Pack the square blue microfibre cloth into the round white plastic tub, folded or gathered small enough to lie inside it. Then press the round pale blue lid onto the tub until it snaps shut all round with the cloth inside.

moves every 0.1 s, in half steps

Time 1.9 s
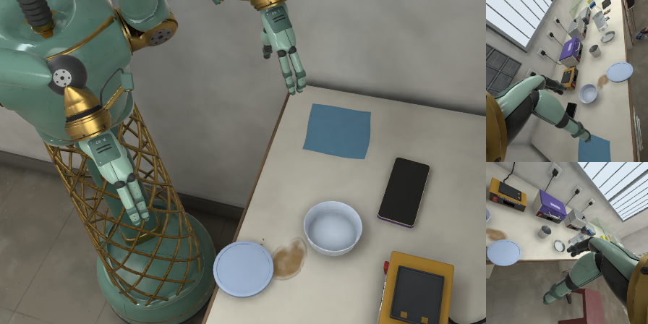C553 R447672366500600500546500411081t513490603i518589604m503589605e380618389 L506669425500600500454500589080t513510603i518411604m503411605e447613436

R496500502 L496500500
R496504502 L496502500
R496512500e504516498 L496512502e504514498
R498524500e504530498 L498524502e504528498
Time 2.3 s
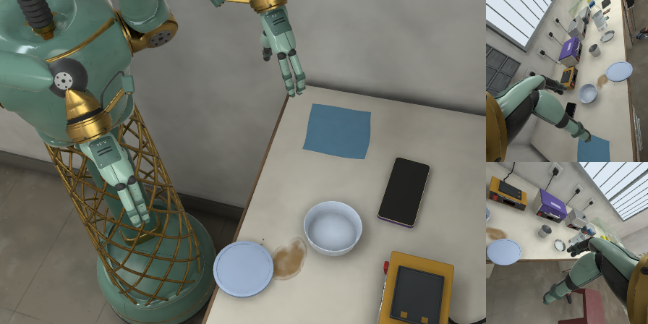C553 R447674366500600500546500411081t513490603i518589604m503589605e380619389 L506672425500600500454500589080t513510603i518411604m503411605e447614436

R498534502e504540498 L498534500e504538498
R496544502e504544498 L496544500e504542498
R496554500e504546496 L496552502e506544496
R496548500e504544496 L496548502e506542496
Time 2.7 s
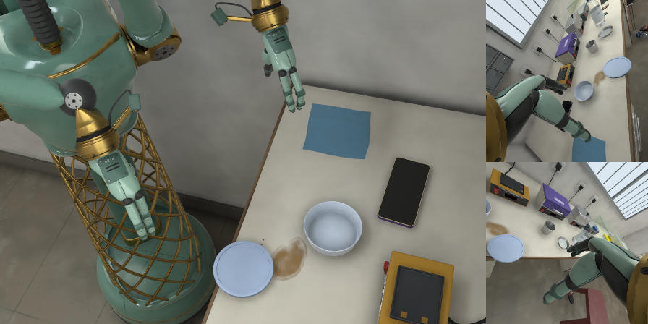C553 R447684366500600500546500411081t513490603i518589604m503589605e380627389 L506682425500600500454500589080t513510603i518411604m503411605e447623436

R496540502e504542498 L498540500e504540498
R496538502e504542498 L498538500e504540498
R496538500e504542498 L496536502e502540498
R496538500e504542498 L496538502e502540498
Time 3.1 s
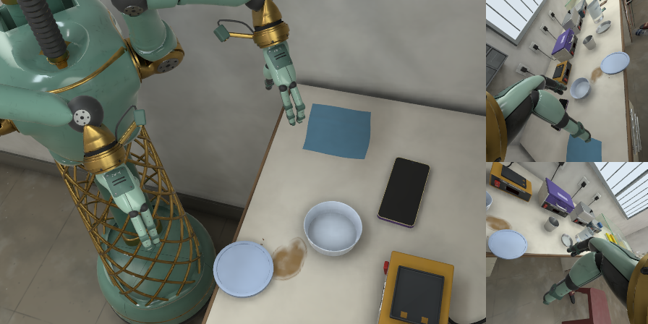C553 R447693366500600500546500411081t513490603i518589604m503589605e380636389 L506691425500600500454500589080t513510603i518411604m503411605e447631436

R498540500e504542498 L498540500e504542498
R498540502e504544498 L498540500e504542498
R496540502e502544498 L498538502e502542498
R496540500e502544498 L496540502e502542498
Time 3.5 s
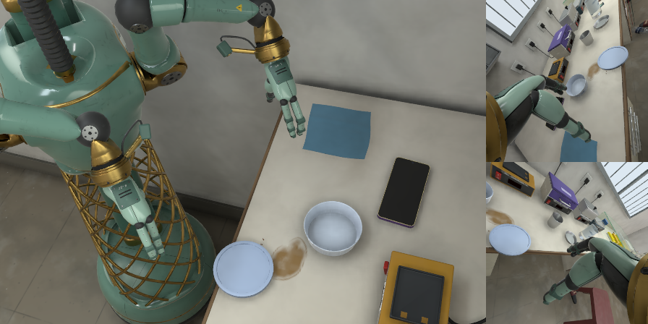C553 R447702366500600500546500411081t513490603i518589604m503589605e380645389 L506700425500600500454500589080t513510603i518411604m503411605e447640436

R496540500e504544498 L496540500e502542496
R496538502e504542498 L496538500e502542496
R498538502e504542498 L498538502e504542498
R498538500e504542498 L498536502e502542498
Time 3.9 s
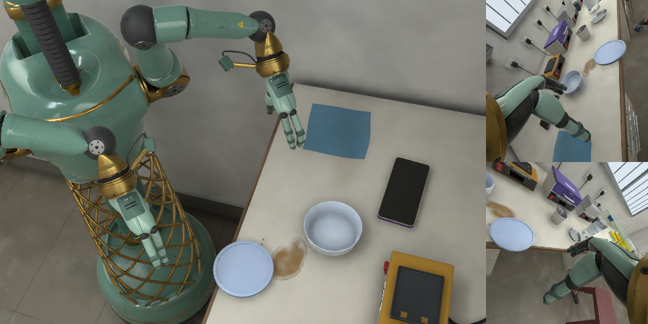C553 R447710366500600500546500411081t513490603i518589604m503589605e380654389 L506708425500600500454500589080t513510603i518411604m503411605e447649436

R498532500e502542498 L498530500e500542498
R496518502e500532498 L496518500e500530500
R496506502e502514498
hold
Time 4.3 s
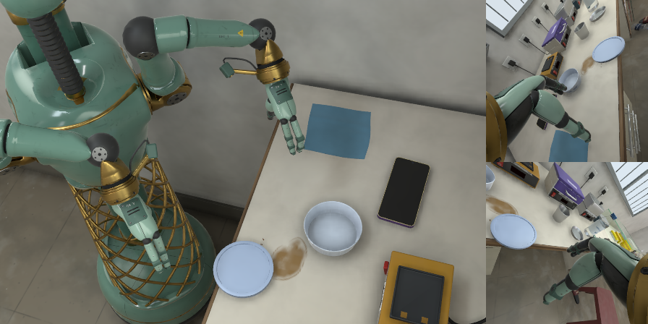C553 R447714366500600500546500411081t513490603i518589604m503589605e380660389 L506712425500600500454500589080t513510603i518411604m503411605e447655436

hold
hold
L502504504500498500500t500499500i500501500m500501500
L525514523500486498500t500496501i500502501
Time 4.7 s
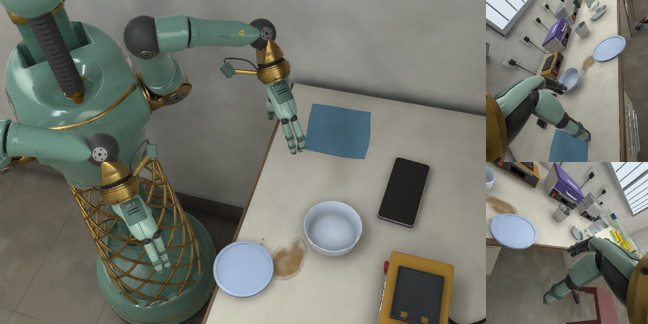C553 R447714366500600500546500411081t513490603i518589604m503589605e380660389 L507712426500600500452500588080t513510603i518412605m503411605e447655436

L548526542500472498500t500484504i500510503m500506501
L557530549500466498500t500499501i500502501m500503500
L557528551500464498500
L555528549500464498500
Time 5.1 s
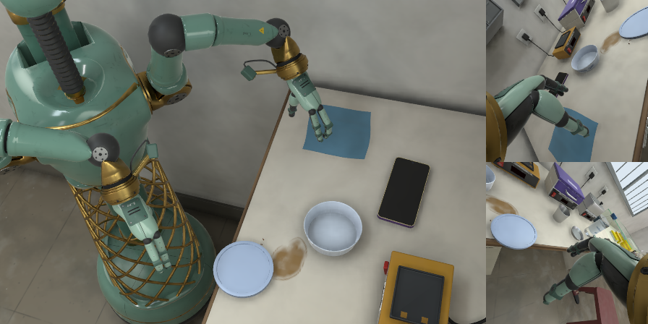C553 R447714366500600500547500411081t513490603i518589604m503589605e380660389 L520719436500600500431501573078t513505605i518415606m503414605e457656437

L553528547500464498500m500499500
L552526543500464498500
L552526543500464498500i500499500
L552526541500466498500
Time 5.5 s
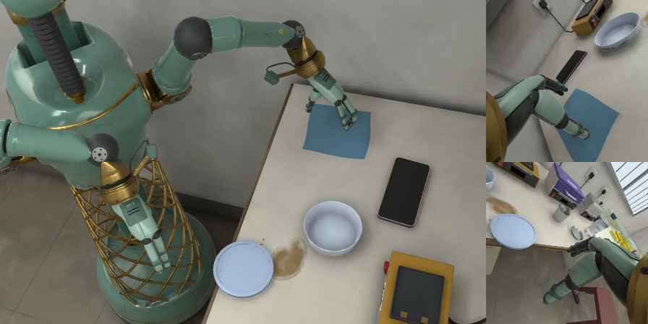C553 R447714366500600500546500411081t513490603i518589604m503589605e380660389 L532725446501600499415501552080t513508604i518414605m503414605e468659438

L548524538500468500500
L527514525500478500500
hold
L498498502
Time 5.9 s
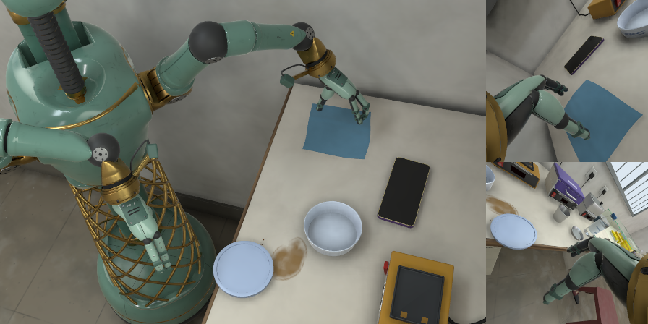C553 R447714366500600500546500411081t513490603i518589604m503589605e380660389 L538728450500600499409501541080t513508604i518415605m503414605e474662439

hold
L498506500t500494501i500502500m500504500
L498538502t500493501i500503500
L498570504i500502500m500504500
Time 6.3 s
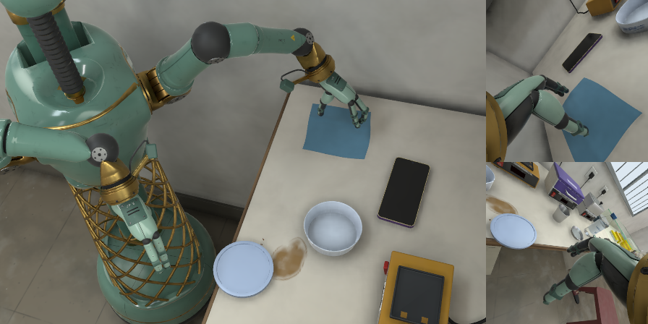C553 R447714366500600500546500411081t513490603i518589604m503589605e380660389 L538733450501600499409501541071t513502605i518419607m504417605e475663439

L498566504t500496500i500499499m500505500e531516518
L496546502t500497500
L496522500m500505500
Lt500497500i500492498m500505500
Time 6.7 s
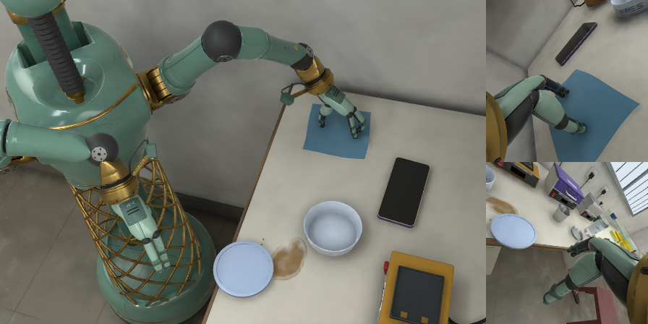C553 R446714366500600500546500411081t513490603i518589604m503589605e380660389 L538741450501600499409501541065t513499605i517420607m504422605e480665442

Lm500505500
Lt500497500m500505500
L498504500m500505500
Lt500496500m500505500
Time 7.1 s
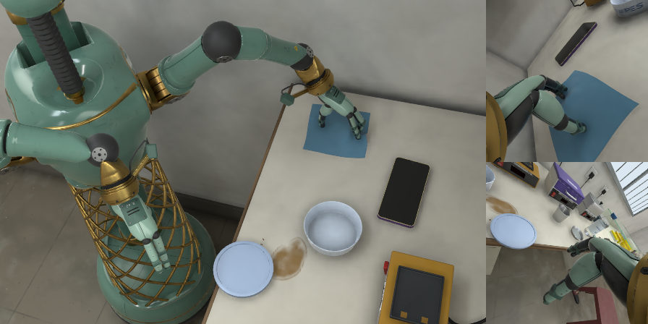C553 R447714366500600500546500411081t513490603i518589604m503589605e380660389 L538741450501600499409501541066t512499605i518413605m504426605e480665442

Lm500505500
Lt501496500m500505500
Lt501495500m500505500
Lm500505500
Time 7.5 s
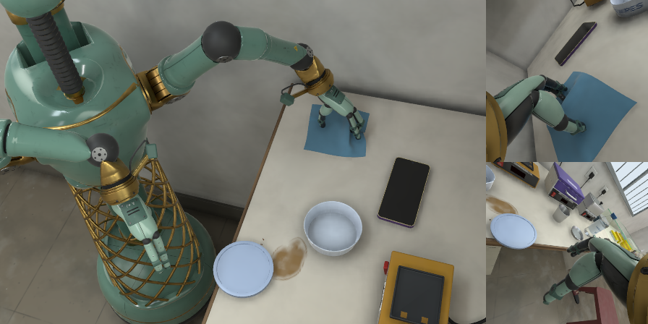C553 R447714366500600500546500411081t513490603i518589604m503589605e380660389 L537741450501600499409501541063t512497604i518413605m504430605e480665442

Lt501495500m500505500
Lt500495500
Lt500494500m500504500
Lm500504500
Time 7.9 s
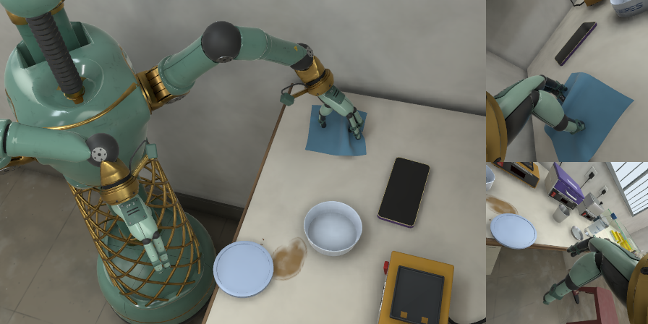C553 R447714366500600500546500411081t513490603i518589604m503589605e380660389 L537741450501600500409501541058t512495604i518413605m504435605e480665442

Lt501494500m500504500
Lm500504501
Lt501494500m500504501
Lt501499500m500504500
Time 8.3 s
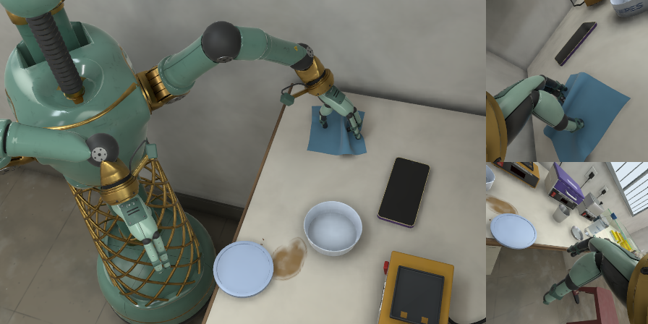C553 R447714366500600500546500411081t513490603i518589604m503589605e380660389 L538741450501600499409501541053t512492604i518413605m504439605e480665442

Lm500504500
Lm500504500
Lm500504500
Lm500504501
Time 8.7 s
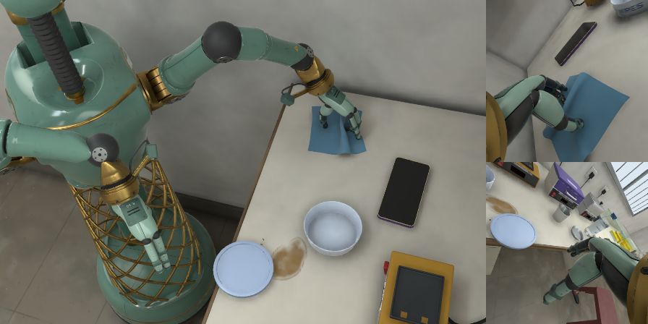C553 R447714366500600500546500411081t513490603i518589604m503589605e380660389 L538741450501600500409501541051t512492604i518413605m504444605e480665442

Lm500504501
Lm500504501
Lm500504500
Lm500504500
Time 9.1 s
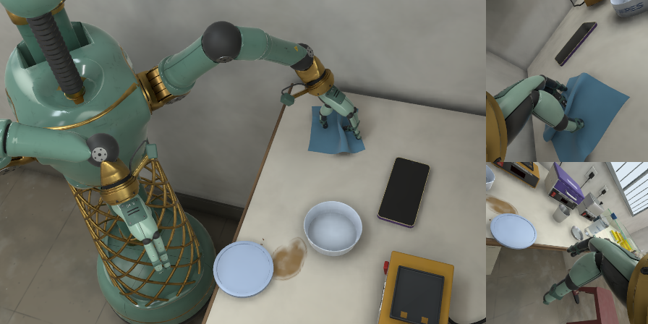C553 R447714366500600500546500411081t513490603i518589604m503589605e380660389 L538741450501600499409501541048t513492604i518413605m504449605e480665442

Lm500504500
Lm500504501
Lm500504501
Lm500504501
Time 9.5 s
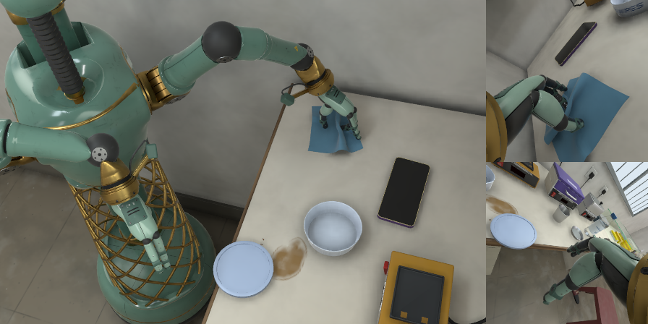C553 R447714366500600500546500411081t513490603i518589604m503589605e380660389 L538741450501600499409501541046t513492604i518413605m504454605e480665442

Lm500504500
Lm500504500
Lm500504500
Lm500504501
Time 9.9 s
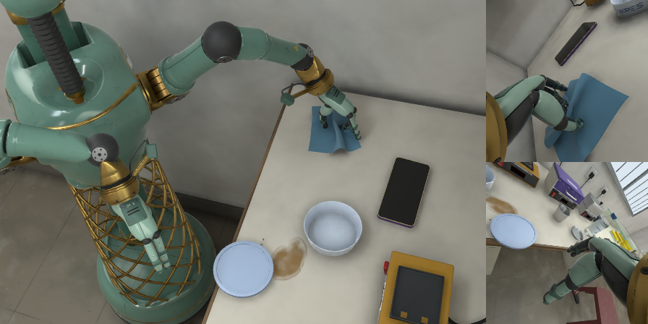C553 R447714366500600500546500411081t513490603i518589604m503589605e380660389 L538741450501600499409501541042t513492604i518413605m504460605e480665442

Lt500495500i500502500m500499500
Lt500491500i500505502m500499500
Lt501487499i500508502m500500499
Lt501487499m500502499
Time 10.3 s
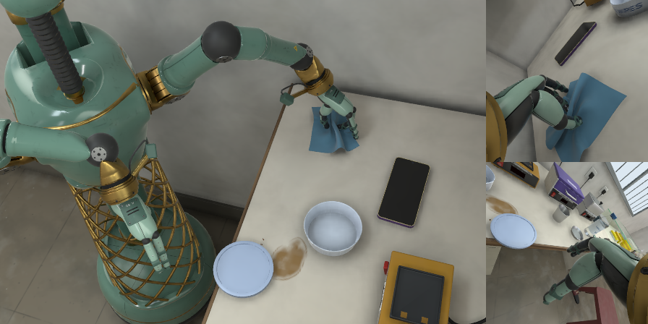C553 R447714366500600500546500411081t513490603i518589604m503589605e380660389 L537741450500600500409501541033t513485604i518418606m504461604e480665442

Lt501490499i500506501m500503499
L500502500t501493499i500505500m500503499
L498490500i500505500m500503500
L496474496t500496500i500505500
